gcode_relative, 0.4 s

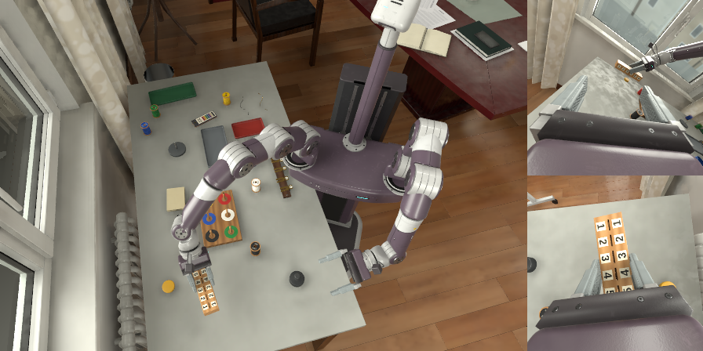R 595 -385 143, 47 36 -81, 61 -79 0, 49. L 478 4 214, 57 -81 -12, -73 -57 37, 94. Base. Camera 869 -91 1373, -51 -15 -85, -28 96 0

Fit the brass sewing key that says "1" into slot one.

T1 G91 G1 X1.0 Y1.4 Z0.2 A0.0 B0.0 C0.0 S39.4
T2 G91 G1 X1.2 Y1.1 Z-0.6
M100 (base) -9.5 -5.1 -0.3
